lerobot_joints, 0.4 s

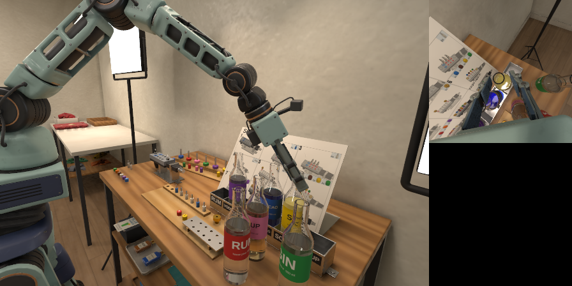R joints 30 41 -20 87 32 24 -24, 545 -484 210, 39 -36 -85, -68 -73 -1, 50. Torso joints 447. Base. Camera 64 -734 422, 63 74 -24, 77 -64 1
{"j1.pos": 29.7, "j2.pos": 41.1, "j3.pos": -20.2, "j4.pos": 87.0, "j5.pos": 32.2, "j6.pos": 23.8, "j7.pos": -24.3, "grip.pos": 36, "t1.pos": 446.5, "forward.pos": 0.0, "left.pos": 0.0, "turn_left.pos": 0.0}

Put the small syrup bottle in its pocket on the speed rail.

{"j1.pos": 28.6, "j2.pos": 39.9, "j3.pos": -21.6, "j4.pos": 87.0, "j5.pos": 31.3, "j6.pos": 25.7, "j7.pos": -23.2, "grip.pos": 36, "t1.pos": 446.6, "forward.pos": 0.0, "left.pos": -0.1, "turn_left.pos": 0.0}
